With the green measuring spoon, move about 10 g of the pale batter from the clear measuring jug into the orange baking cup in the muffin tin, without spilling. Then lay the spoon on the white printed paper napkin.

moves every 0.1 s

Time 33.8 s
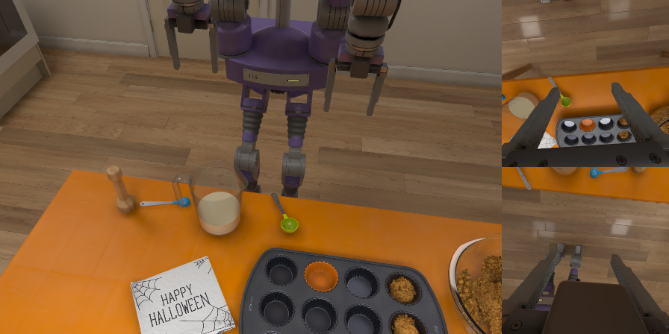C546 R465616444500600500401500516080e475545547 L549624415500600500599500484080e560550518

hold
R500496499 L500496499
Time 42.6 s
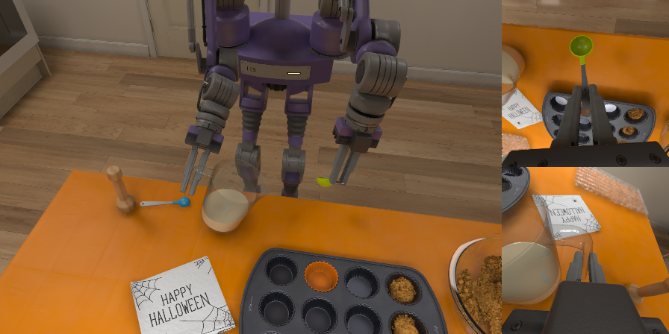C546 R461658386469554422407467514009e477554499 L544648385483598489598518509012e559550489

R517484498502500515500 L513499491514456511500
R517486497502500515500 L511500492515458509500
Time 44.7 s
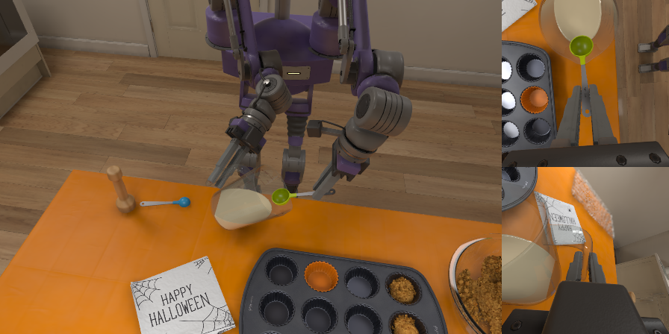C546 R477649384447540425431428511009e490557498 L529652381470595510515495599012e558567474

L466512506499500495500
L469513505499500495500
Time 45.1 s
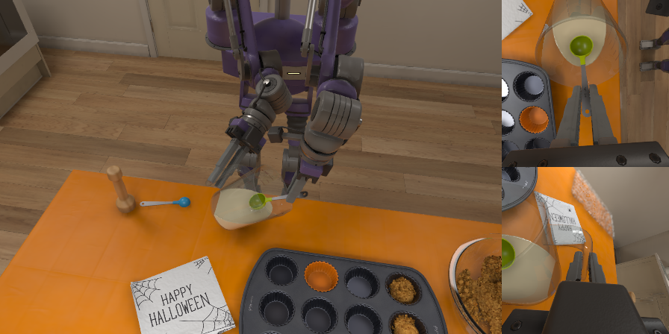C546 R477649384447540425431428511009e490557498 L517657383478597508514495599012e550567475

L481511503499500495500
L482510503499500495500
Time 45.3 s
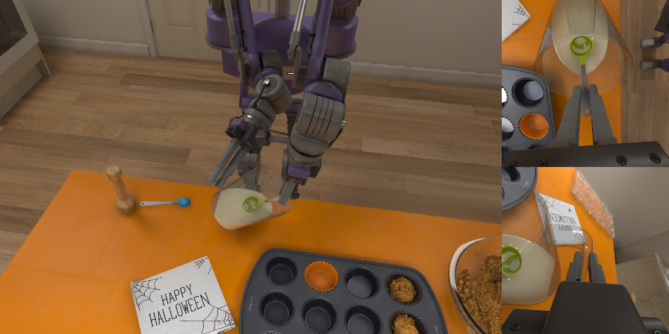C546 R477649384447540425431428511009e490557498 L513660383482598508514495599012e548569475

L483509503499500495500
L486508502499500495500
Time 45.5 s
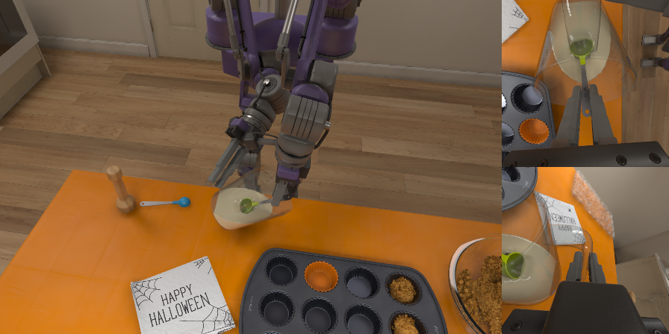C546 R477649384447540425431428511009e490557498 L509662384485599507514495599012e545570475

L491505502
hold
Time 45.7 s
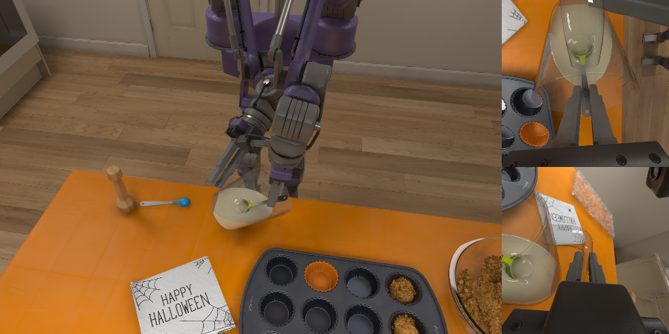C546 R477649384447540425431428510009e490557498 L508662384487599507514495599012e544570474

hold
L500499500
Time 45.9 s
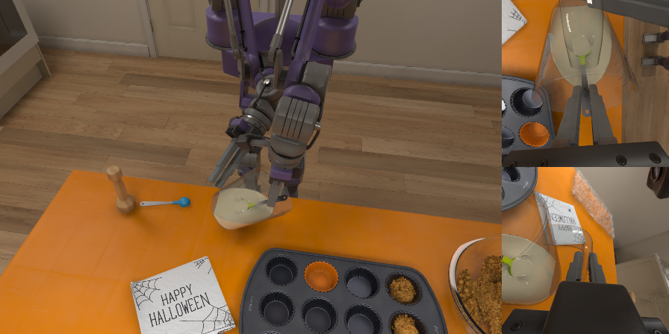C546 R477649384447540425431428511009e490557498 L508662384487599507514495599012e544570475

L501496500501500502500
L502492499501500504500
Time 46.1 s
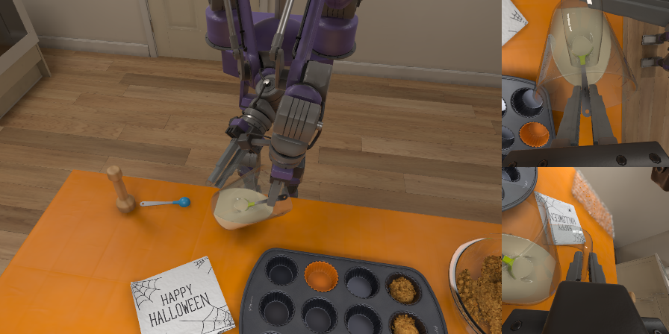C546 R477649384447540425431428511009e490557498 L508661384485599508514494599012e544570475

L503490499501500506500
L503490500501500506500
